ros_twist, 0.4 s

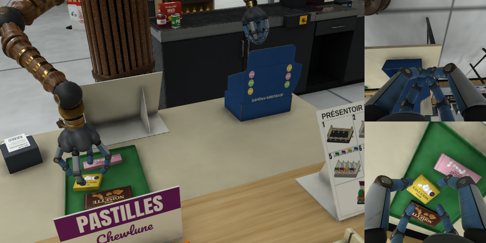R 587 -661 60, 0 0 -100, 67 74 0, 93, tips 0 -56 179, 56 0 179, 0 56 179, -56 0 179. L 518 436 240, 41 -16 -90, -26 93 -28, 5, tips 0 15 175, 7 2 174, -1 -10 174, -8 3 174. Base. Camera 1477 -1027 735, -64 59 -49, 70 72 -5

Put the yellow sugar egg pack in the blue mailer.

right_twist: {linear: {x: -0.001, y: -0.001, z: -0.077}, angular: {x: 0.00, y: 0.00, z: 0.02}}
right_gripper: {position: 0.093}
right_thumb: {thumb_x: 0.000, thumb_y: 0.000, thumb_z: 0.000}
right_index: {index_x: 0.000, index_y: 0.000, index_z: 0.000}
right_middle: {middle_x: 0.000, middle_y: 0.000, middle_z: 0.000}
right_ring: {ring_x: 0.000, ring_y: 0.000, ring_z: 0.000}
left_twist: {linear: {x: 0.000, y: 0.000, z: 0.000}, angular: {x: 0.00, y: 0.00, z: 0.00}}
left_gripper: {position: 0.000}
left_thumb: {thumb_x: 0.000, thumb_y: 0.021, thumb_z: 0.016}
left_index: {index_x: 0.027, index_y: -0.003, index_z: 0.026}
left_middle: {middle_x: 0.004, middle_y: -0.027, middle_z: 0.026}
left_ring: {ring_x: -0.028, ring_y: 0.003, ring_z: 0.025}
cmd_vel: {linear: {x: 0.000, y: 0.000}, angular: {z: 0.000}}
